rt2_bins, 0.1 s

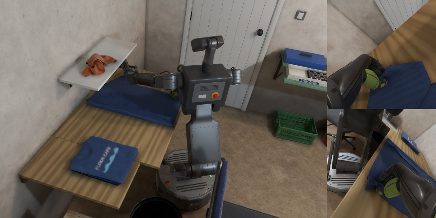R 318 63 16, -3 0 -100, -86 51 3, 10, tips 15 32 124, 21 56 126, 4 59 125, -13 56 122, -28 59 109. L 650 403 16, 5 4 -100, -88 48 -2, 18, tips 15 -28 124, 21 -64 125, 4 -59 126, -13 -63 121, -28 -61 109. Base. Camera -1285 633 1327, 73 -21 -65, -22 -97 7

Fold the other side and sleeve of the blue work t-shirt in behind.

0 127 128 128 128 128 128 249 127 129 128 128 127 128 128 127 128 128 127 128 128 127 128 127 128 128 128 128 128 231 128 127 128 128 129 128 128 129 128 128 129 128 128 129 128 128 128 128
